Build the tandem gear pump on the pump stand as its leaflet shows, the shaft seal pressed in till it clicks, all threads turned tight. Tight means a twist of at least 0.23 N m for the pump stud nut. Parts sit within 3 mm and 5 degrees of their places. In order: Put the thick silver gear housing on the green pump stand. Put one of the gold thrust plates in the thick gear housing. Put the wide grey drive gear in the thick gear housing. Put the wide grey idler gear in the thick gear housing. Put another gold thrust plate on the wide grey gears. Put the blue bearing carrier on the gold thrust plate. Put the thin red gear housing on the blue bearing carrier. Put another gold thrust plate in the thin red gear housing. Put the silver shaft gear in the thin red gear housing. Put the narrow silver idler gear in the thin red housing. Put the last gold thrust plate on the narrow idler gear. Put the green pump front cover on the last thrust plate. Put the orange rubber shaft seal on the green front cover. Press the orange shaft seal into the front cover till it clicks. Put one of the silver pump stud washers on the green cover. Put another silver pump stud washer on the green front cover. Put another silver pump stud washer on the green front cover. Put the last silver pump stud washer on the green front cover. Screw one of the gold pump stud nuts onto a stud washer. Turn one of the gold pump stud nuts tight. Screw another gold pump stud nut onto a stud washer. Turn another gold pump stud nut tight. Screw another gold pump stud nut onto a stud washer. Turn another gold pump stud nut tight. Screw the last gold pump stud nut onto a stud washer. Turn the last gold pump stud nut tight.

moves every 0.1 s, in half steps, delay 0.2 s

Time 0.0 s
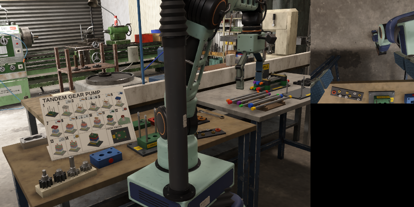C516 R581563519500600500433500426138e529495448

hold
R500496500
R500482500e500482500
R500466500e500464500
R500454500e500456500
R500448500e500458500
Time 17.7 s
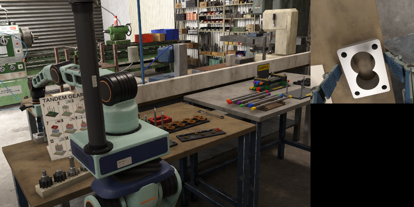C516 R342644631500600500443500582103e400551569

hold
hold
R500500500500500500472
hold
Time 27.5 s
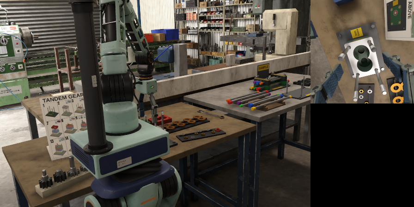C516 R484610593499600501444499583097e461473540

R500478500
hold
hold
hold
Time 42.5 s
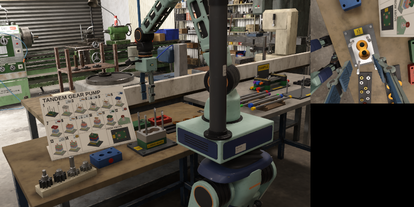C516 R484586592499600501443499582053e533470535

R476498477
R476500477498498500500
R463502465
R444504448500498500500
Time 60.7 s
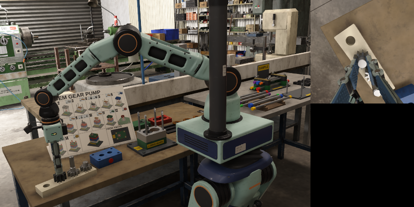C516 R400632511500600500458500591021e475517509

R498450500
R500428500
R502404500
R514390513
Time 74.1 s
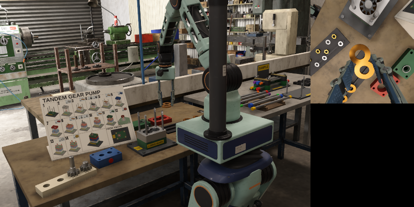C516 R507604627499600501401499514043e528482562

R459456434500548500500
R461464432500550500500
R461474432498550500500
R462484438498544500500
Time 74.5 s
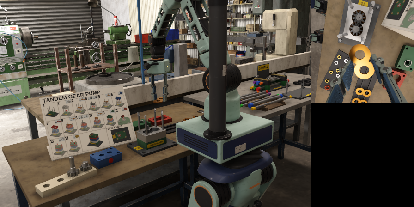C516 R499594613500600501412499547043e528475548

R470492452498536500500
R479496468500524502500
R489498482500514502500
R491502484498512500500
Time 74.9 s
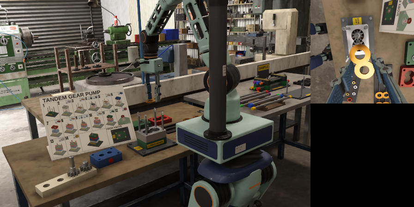C516 R491591601500600500430500572043e529472539

R486512477498518500500
R482534475500518500500
R488560478500514500500
R492580486500508500500
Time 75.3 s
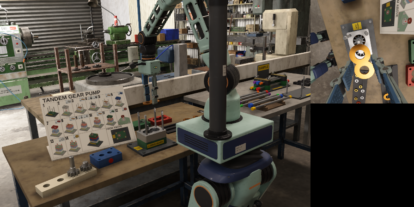C516 R488593597500600500439500579043e529472538

R497590495e447528525
R500578500
R500554500
R500526500
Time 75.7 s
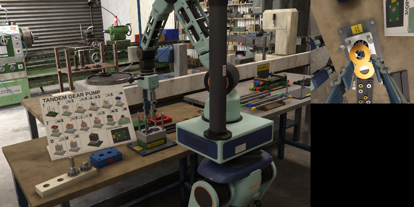C516 R487610594501600500443501582043e520476541

R502508500
hold
hold
hold
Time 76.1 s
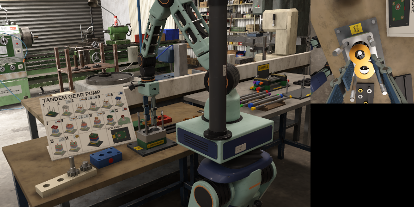C516 R487616595500600500443500582043e516479544

R498500500500502500500
hold
R500502500
R500506500
R500508500
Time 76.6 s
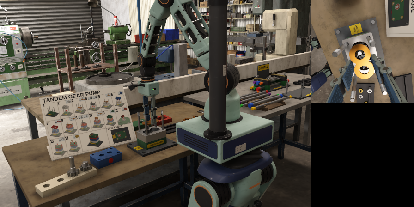C516 R487616594500600500444500583043e515479544

R500510500
R500510500
R500510500
R500508500
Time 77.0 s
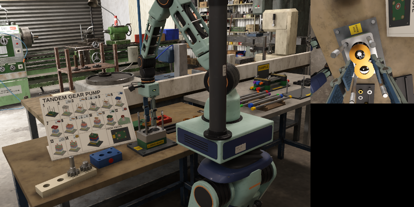C516 R487617595500600500444500583043e515480545

R500508500
R500510500
R500510500
R500508500
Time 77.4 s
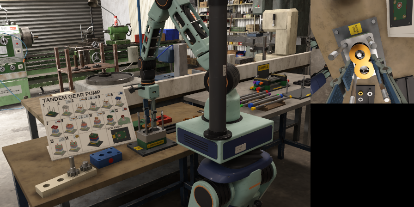C516 R487619595500600500444500583043e513481546

R500508500
R500510500
R500510500
R500510500
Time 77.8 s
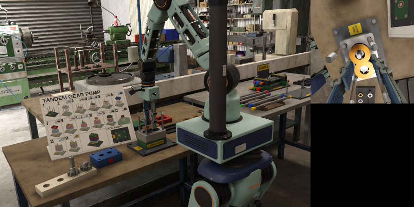C516 R487621595500600500444500583043e512482547

R500508500
R500510500
R500510500
R500508500
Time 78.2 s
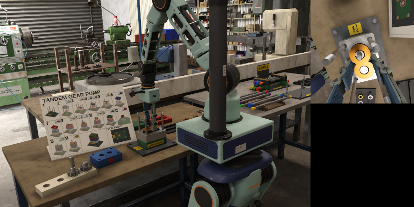C516 R487624595500600500444500583043e511483548

hold
hold
hold
R500500500500500500510
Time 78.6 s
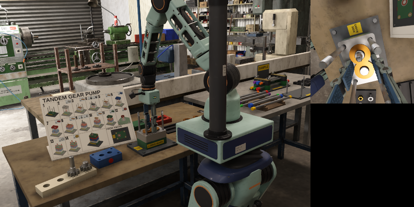C516 R487625594500600500444500583043e511484549

hold
hold
hold
R500492500
R500482500
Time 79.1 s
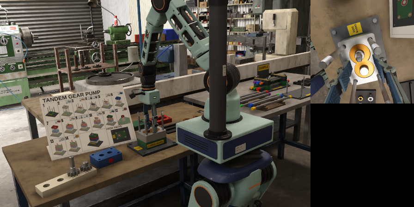C516 R487625595500600500444500583053e511484549

R500460500
R500434500
R500412500
R500396500
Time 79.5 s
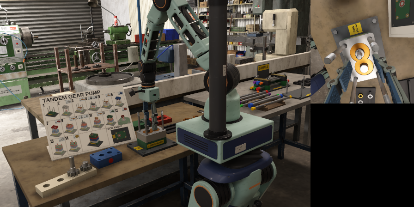C516 R487621595500600500444500583053e513482547

R498398500
R496410497
R489436492
R476462486
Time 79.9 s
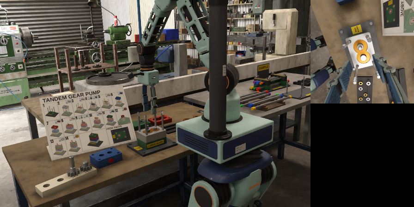C516 R487600594499600500444499583053e524474538

R473484481
R478496486
R475502481500498500500
R458506472
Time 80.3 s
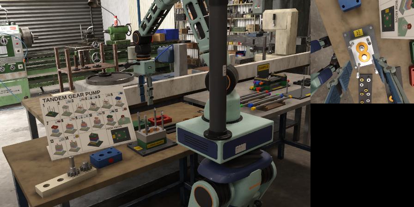C516 R483590592500600500444500583053e528471534

R438514459500498500500
R422528446500496500500
R415542440
R415554440500496502500
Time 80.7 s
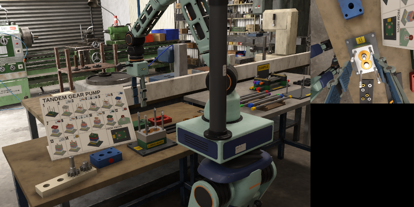C516 R474592586500600500443500582053e524473533

R417562443
R419564443500498502500
R419566443
R422566446500496502500
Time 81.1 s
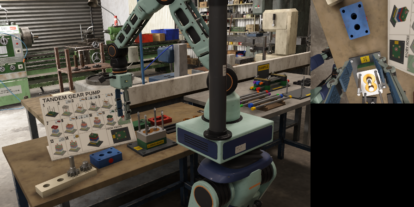C516 R456603573500600500441500581053e511479531

R433572454
R453576467
R473566481
R491546494
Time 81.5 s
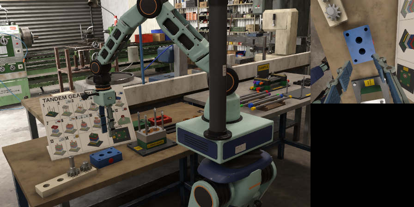C516 R439617562501600500439500579053e496489529

R498524500
R500510500
R500502500
hold
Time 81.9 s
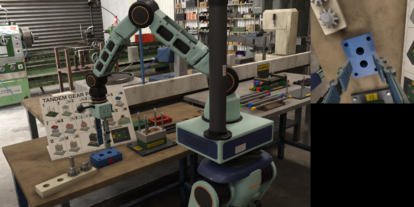C516 R436628559500600500439500579053e490496529

hold
R500508500500500500540
R500516500500500500540
R500520502500500500540
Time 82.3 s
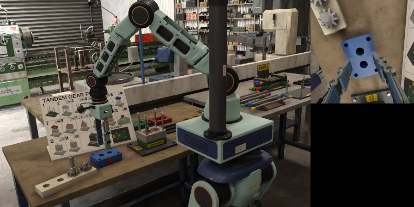C516 R436628559500600500439500579053e490496530

R502522502500500500540
R504526501500500500539
R502528500
R500536500
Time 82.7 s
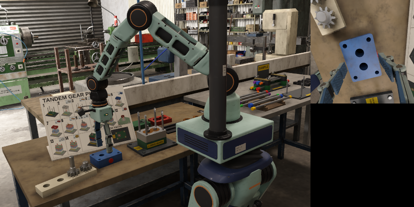C516 R436633559500600500439500579086e488498530

R500546500
R500544500
R502536500
R500518500502498500500
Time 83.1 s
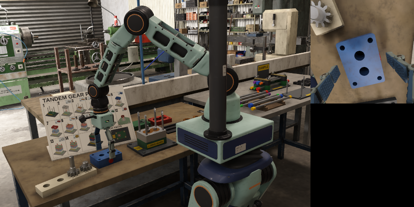C516 R436640559500600500439500579111e484502532

R500506500
R500500500500500500500
hold
R500500500500500500469
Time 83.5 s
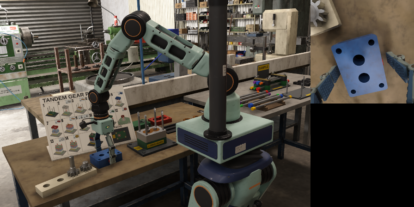C516 R436645559500600501439499579111e482506532

hold
hold
hold
hold
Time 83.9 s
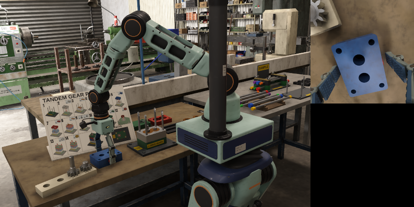C516 R436645559500600500439500579103e482506532

hold
hold
hold
R500498502
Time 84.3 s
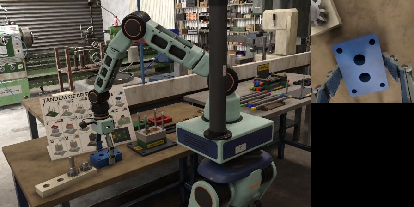C516 R436645559500600500439500579090e482506532

R500486502
R500470502
R498438500
R500406500
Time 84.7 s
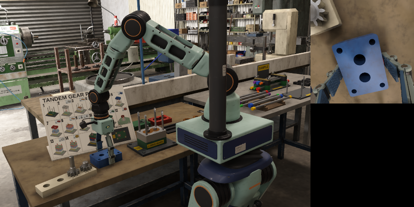C516 R436645559500600500439500579090e483505532

R509386506
R524384516
R545396530500502500500
R565408546
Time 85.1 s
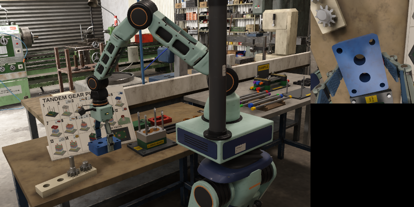C516 R437628560500600501439499579090e490495529

R578420554
R583426557498502500500
R583430557500504498500
R585430560500504498500
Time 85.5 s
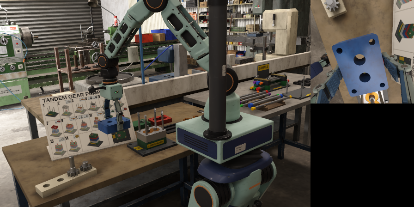C516 R450608569499600501439499580090e506482530

R585436558
R585444558500502500500
R585454560500504498500
R582468555
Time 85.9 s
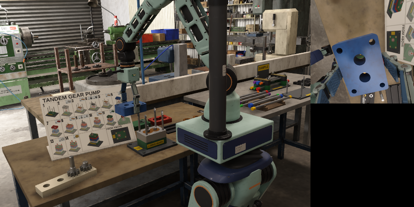C516 R468594581499600500441500581090e521474532

R563482546500502500500
R543490530
R527494519
R520500514
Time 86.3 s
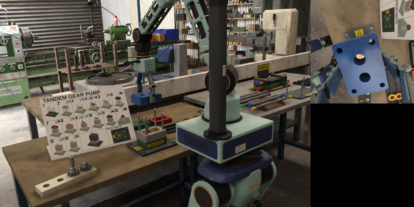C516 R485588593499600500443500582090e530471534

R524516516500502498500
R527532517
R516534511
R506528503
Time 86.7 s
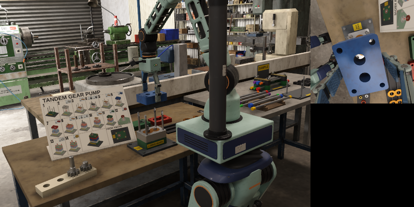C516 R491590596500600500443500582090e530471535

R500510500
hold
R500494500
hold
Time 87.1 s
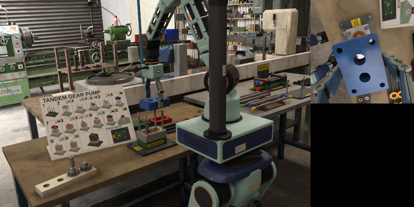C516 R493597598500600500444500583090e527472538

hold
hold
R491498492
R480502484
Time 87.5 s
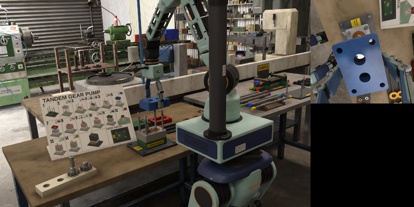C516 R493597598500600500444500583090e527473538

R473508481
R475512481502500500500
R484512489
R495508495
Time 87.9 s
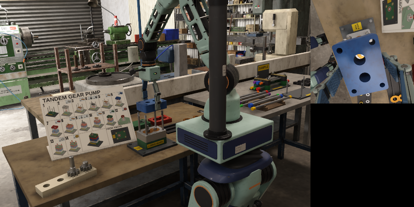C516 R488599595500600500444500583090e525473538

R500508498
R502508500
hold
hold
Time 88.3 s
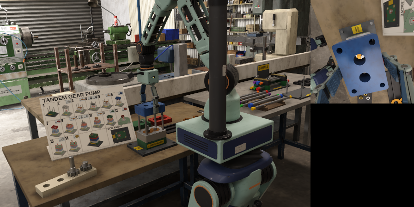C516 R487602594500600501444500583090e523474538

hold
hold
R500506500
R500520500
R500536500
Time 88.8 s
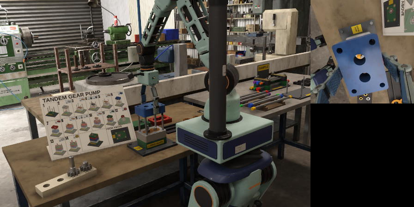C516 R487603594500600501444499583090e523474539

R500544500
R500550500
R500550500
R500540498
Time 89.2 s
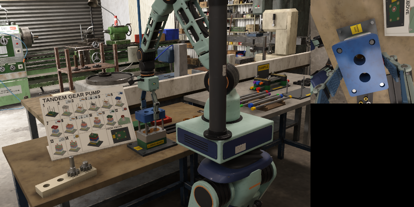C516 R487611594500600501444500583090e518477542

R500528498
R500516500500500500500
R500512500
R500508500
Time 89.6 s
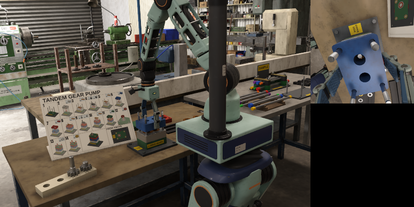C516 R487621594500600501444500583090e513482547

R502508498
R500508498
R500506500
R500502500
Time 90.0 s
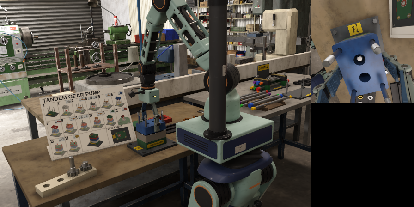C516 R487624594500600501443500583090e511483548

hold
hold
R500496500
hold
hold
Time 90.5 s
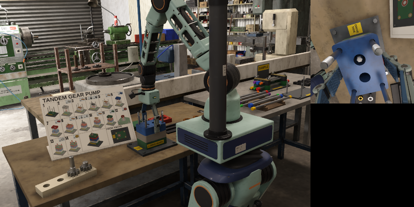C516 R487625594500600500444500583090e511484549

hold
R500494500
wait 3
R500500500500500500513
hold
hold
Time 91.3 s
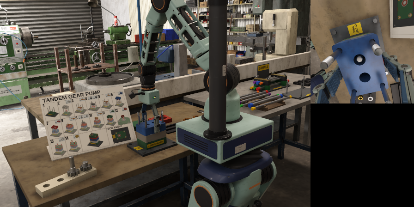C516 R487625594500600501444500583090e511484549

hold
R502498498
R500490498
R500474500
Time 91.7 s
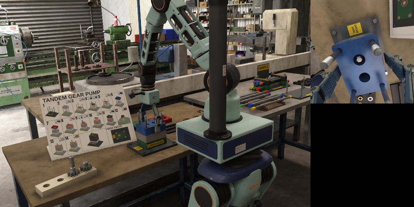C516 R487625594500600501444500583103e511484549

R500444500
R500416500
R500400498
R502398502
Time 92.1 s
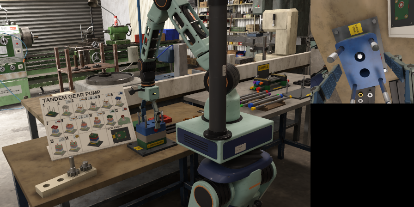C516 R487619594500600501444500583103e514481545

R503414517
R503434531
R504464535
R504486533
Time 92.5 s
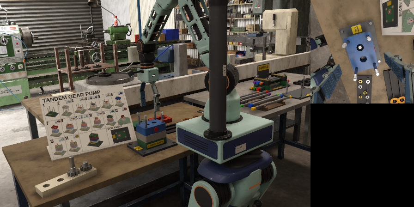C516 R487598595500600501443499582103e525473537

R505498531
R504502535500502500500
R506506556
R510510581500502500500
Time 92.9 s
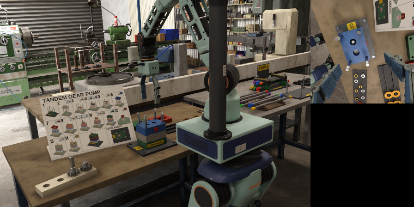C516 R488593602500600500444500583103e525474540

R513520602500502500500
R515530612502502500500
R514542614502502500500
R513548610502502500500
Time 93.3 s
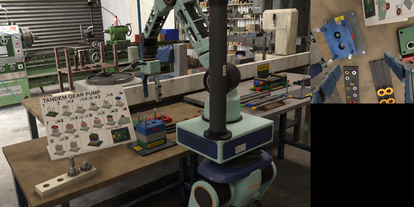C516 R490595619500600500445500583103e519480550

R513554608502502502500
R514556606502502502500
R515558608
R512558608504504501500
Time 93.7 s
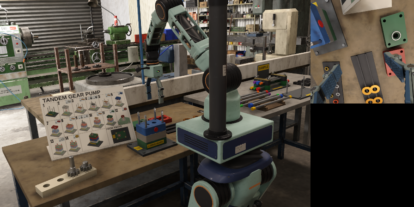C516 R493605643500600499446501584103e514494569

R512558604
R511560597
R508570579502502502500
R505572552
